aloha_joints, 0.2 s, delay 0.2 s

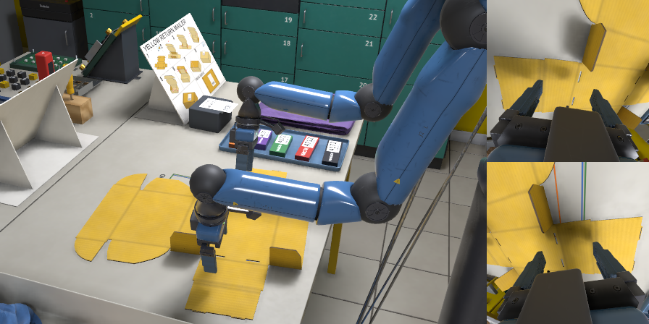R joints 3 11 85 17 -96 -1, 502 -171 70, 0 29 -96, -1 -96 -29, 94. L joints 2 11 85 17 -96 -1, 504 168 70, 0 -29 -96, -1 -96 29, 94. Torso joints 815. Base. Camera 285 1116 877, 14 -85 -51, -98 -18 2
[0.037, 0.191, 1.475, 0.292, -1.670, -0.013, 1.00, 0.048, 0.185, 1.480, 0.296, -1.672, -0.010, 1.00, 0.815, 0.000, 0.000, 0.000]

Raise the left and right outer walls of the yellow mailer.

[0.152, 0.128, 1.544, 0.095, -1.688, -0.145, 1.00, 0.158, 0.117, 1.558, 0.090, -1.689, -0.147, 1.00, 0.815, 0.000, 0.000, 0.000]
